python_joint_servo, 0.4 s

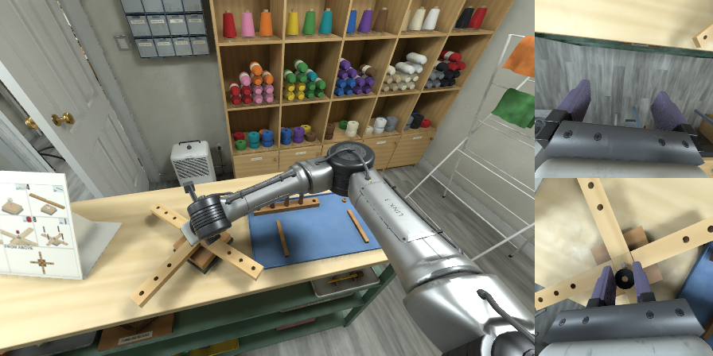R joints 87 43 -96 110 53 -74 -103, 581 -184 971, 54 -3 -84, -6 -100 0, 29. L joints 109 49 -102 92 -78 76 2, 596 270 1106, 21 -19 -96, -64 -77 1, 94. Torso joints 394. Base. Camera 217 -61 1470, 50 -54 -67, -73 -68 0
right.servo_j([1.524, 0.747, -1.673, 1.924, 0.927, -1.295, -1.789])
right.gripper.move(0.029)
left.servo_j([1.897, 0.855, -1.774, 1.602, -1.356, 1.323, 0.033])
left.gripper.move(0.094)
torso.move(0.394)
base.move(0.000, 0.000, 0.000)

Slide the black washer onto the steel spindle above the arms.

right.servo_j([1.523, 0.738, -1.672, 1.895, 0.932, -1.284, -1.806])
right.gripper.move(0.000)
